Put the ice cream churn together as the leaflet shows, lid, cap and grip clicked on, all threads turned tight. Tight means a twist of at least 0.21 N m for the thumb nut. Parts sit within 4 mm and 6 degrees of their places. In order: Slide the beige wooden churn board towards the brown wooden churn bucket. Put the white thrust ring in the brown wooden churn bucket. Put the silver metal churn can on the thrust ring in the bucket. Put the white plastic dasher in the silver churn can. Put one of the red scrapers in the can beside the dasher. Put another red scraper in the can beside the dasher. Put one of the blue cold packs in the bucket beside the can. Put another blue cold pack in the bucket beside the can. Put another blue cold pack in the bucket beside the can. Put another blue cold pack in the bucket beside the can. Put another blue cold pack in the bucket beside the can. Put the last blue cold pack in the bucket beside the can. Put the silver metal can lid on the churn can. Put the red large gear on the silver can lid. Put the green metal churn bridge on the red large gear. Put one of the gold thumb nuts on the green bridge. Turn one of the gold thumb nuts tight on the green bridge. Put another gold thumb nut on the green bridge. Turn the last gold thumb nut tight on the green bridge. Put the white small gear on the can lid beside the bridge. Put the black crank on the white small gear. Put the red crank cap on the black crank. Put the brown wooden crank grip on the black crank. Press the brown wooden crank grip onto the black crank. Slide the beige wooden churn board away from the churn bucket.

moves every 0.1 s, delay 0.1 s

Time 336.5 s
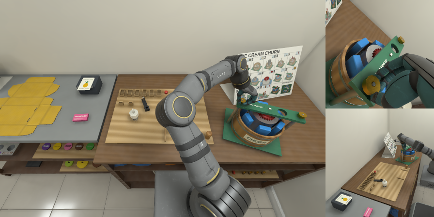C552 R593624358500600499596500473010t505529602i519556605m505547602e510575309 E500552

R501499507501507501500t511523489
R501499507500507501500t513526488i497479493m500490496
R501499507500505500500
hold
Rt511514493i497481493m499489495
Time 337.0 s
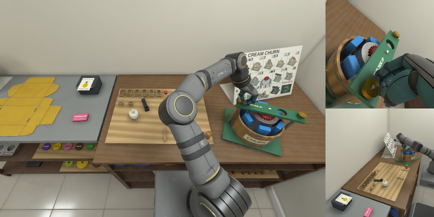C552 R593623358500600499592500462000t504544597i520551605m505546603e511578311 E500552

Rt512514493m499488495
Rt512515493i496481493m499487494
Ri495482493m498486493
R498499508t510509496i495486495m498490495
R498496508t508491503i497499498m500503499
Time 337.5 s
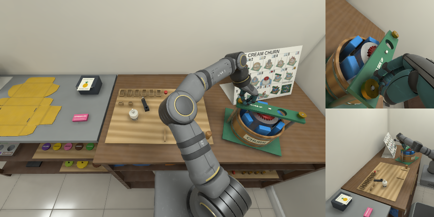C552 R593623358500600499592499461000t504545598i523550606m506547604e511578312 E500552

R498492508501497501500t503473506i499511500m499516501
R497488508501495501500t509467507i499513500m500517501e500496498
R497488507501490501500t512463507i500516500m500515501
R499494504500484500500t514471502i499508500
R501497501500479500500t504492500m499503500
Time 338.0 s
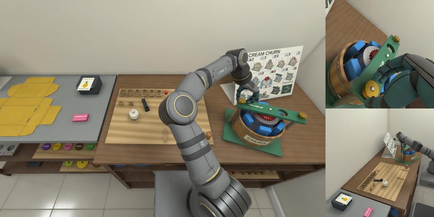C552 R593620359500600500595500468041t512512605i520565606m506565606e512577310 E500552

R500498501500477500500t500502500
R500499501500476500500t497507500
R500499501500476500500
R501500501500476500500
R501500501501476500500t500501500
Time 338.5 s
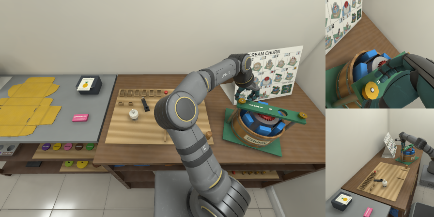C552 R592620359500600500600500499043t513511604i520567606m505567606e510570303 E500552

R500500502501476500500
R500500501501476500500
R500500501500477500500
R500500501500477500500
R500500502500477500500
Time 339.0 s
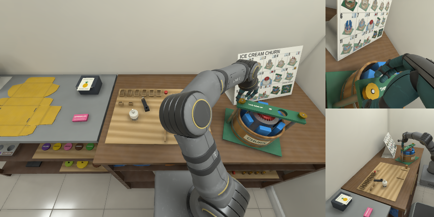C552 R592620360500600500594500534043t513512604i520567606m505567606e514560294 E500552

R500500502501476500500
R500500501501476501500
R501500501500476501500
R501503501500479500500
R501505502500481500500
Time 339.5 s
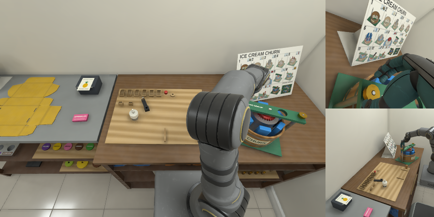C552 R592620360499600500574500568043t513512604i520567606m505567606e525550284 E500552

R500507501501487500500
R500508501
R500506500
hold
hold
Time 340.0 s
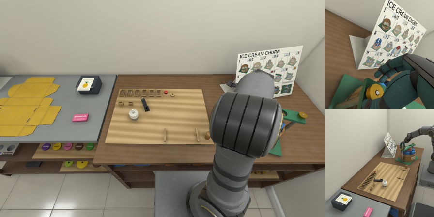C552 R592623361499600501563500578043t513512604i520567606m505567606e533547281 E500552

hold
R502502497499501500500
R503503494498502499500
R503503494
hold
hold
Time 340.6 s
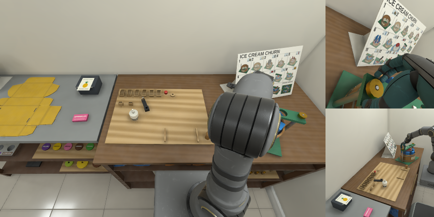C552 R593624359500600499564500577043t513512604i520567606m505567606e533547281 E500552

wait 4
R500500501
hold
hold
Rt500505500i500495500m500495500
hold
Ri500494500m500494500
Rt500504500i500494500m500494500
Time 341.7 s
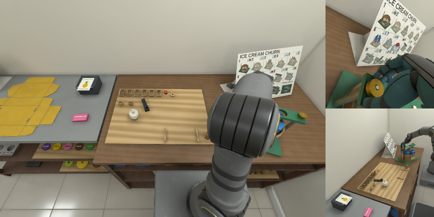C552 R593624359500600499564500577035t513515604i520563606m505563606e532547281 E500552

Rt500504500i500494500m500494500
Rt500504500i500493500m500494500
Rt500504500i500493500m500497500
Rt500501500i500498499
Rt501513497i499493497m500493497
Rt502526491i498487495m500487494
Rt504533486i497482494m499483492
hold
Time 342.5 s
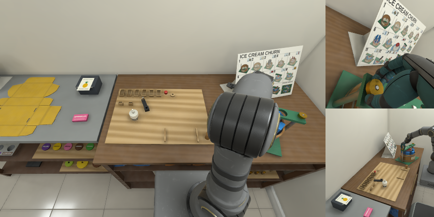C552 R593624359500600499564500577023t513520604i520556605m505556606e532547281 E500552

R501499501500504500500t503532486i497481493m500483492
R501499501501511501500
R501499501501518500500
R500499501501522500500
R500499501500523500500
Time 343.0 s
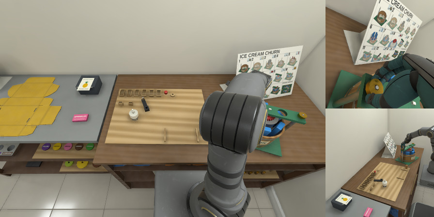C552 R593624359499600500570500572021t513521604i521555605m506555605e528549283 E500552

R500499500500523500500e466524524
R501499500500523500500t509533486i497484494
R501499499500523500500
R501499499500524500500t513532486m497481492
R501499499499524500500
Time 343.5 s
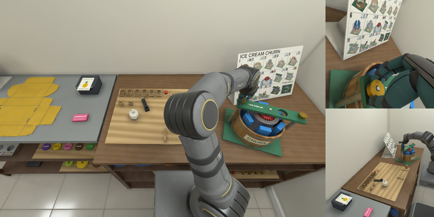C552 R593623359500600501591500541020t505522603i522552605m508556605e515558293 E500552

R501499499499521500500t516532486i495485494m496481491
R501499499499516500500
R501500499500495500500t520532486m498480491
Rt520532485i495483493m501484492
Rm501486494
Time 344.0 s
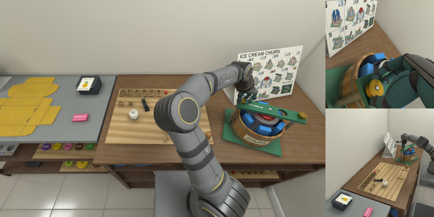C552 R593624359500600500599500517018t504523603i522553605m503554604e510566299 E500552

hold
hold
R500500501
Rt517533485i496480492
hold
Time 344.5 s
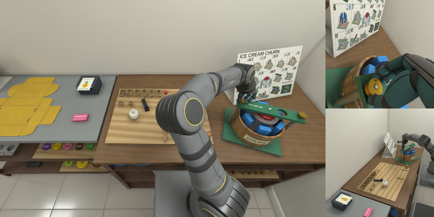C552 R593624359500600500596500526019t508522604i521555606m504553605e511563297 E500552

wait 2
Rt512528489i495482493m500490495
Rt506511497i498493498m500496498
Rt500499500i500501500m500501500
Ri500501500m500501500
Rt501499500i500502500m500501500
R500501502t502498500i500502500m500502500
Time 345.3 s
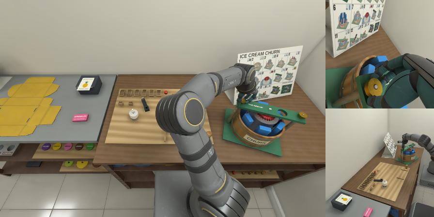C552 R593623358500600500596500526023t508520604i523556606m504554605e511563297 E500552

Rt502496500i500505500m500505500
Rt503491500i499510500m500512500
Rt503493500i499511499m501511500
Rt502496500i497510499m501506500
Rt501500500i497506499m501501500
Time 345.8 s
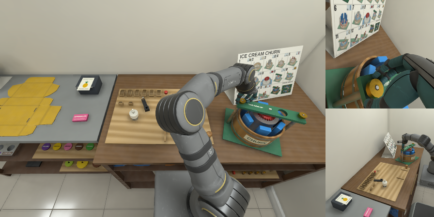C552 R593624359500600501596500526040t511513604i522565605m504565605e511563297 E500552

Ri498500500
R500499500i500497501
R500492501i501496501
R498484502
R484482503
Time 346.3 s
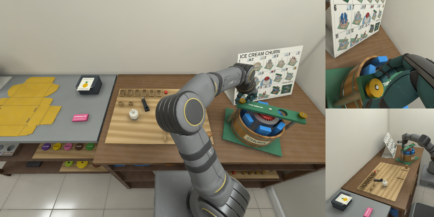C552 R593623359500600500596500526042t512512604i520567605m505566605e511563297 E500552

R468486504500498500500
R451495504500497500500
R442502504500497500500
R438508504500497500500
R437510504500496500500
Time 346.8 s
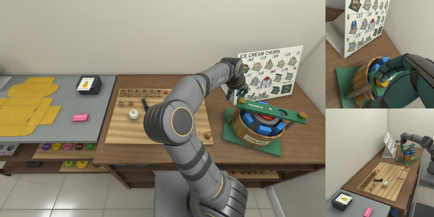C552 R578618360500600501596500529041t512513604i520566606m505566605e504564290 E500552

R437511504499496501500
R437511504499496501500
R437511504499497501500
R437510504500496500500e479518481
R437510504500496500500
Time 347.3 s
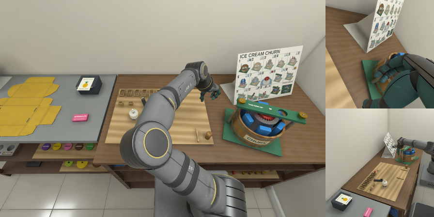C552 R550623362500600501594500534041t512513604i520566606m505566605e492570280 E500552

R437511504500496500500
R437511504500496501500
R438510504499497501500
R438510504499496501500
R438510504
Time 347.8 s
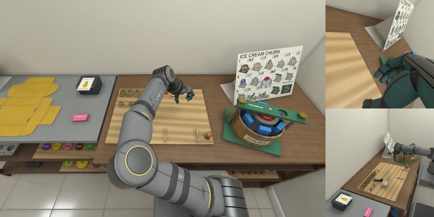C552 R523628363500600501592500540041t512513604i520566606m505566605e485577273 E500552

R438511504500496501500
R438511504500496501500e492518501
R437510504500496500500
R437510505500496500500
R437510505500496501500
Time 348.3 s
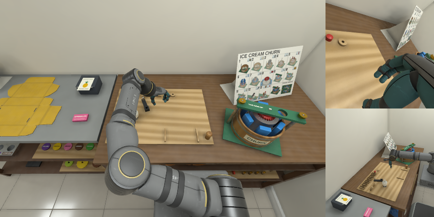C552 R495632365500600500589500545041t512513604i520566606m505566605e482585273 E500552

R438510505500496501500
R439511504500496501500
R441511504
R457514503500497501500
R477516502
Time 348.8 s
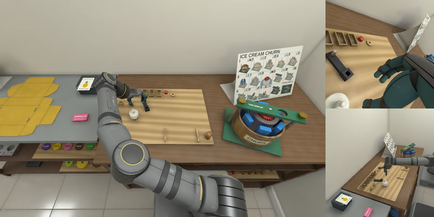C552 R467637366500600500587499549041t512513604i520566606m505566605e481592281 E500552

R493513501
hold
hold
hold
hold
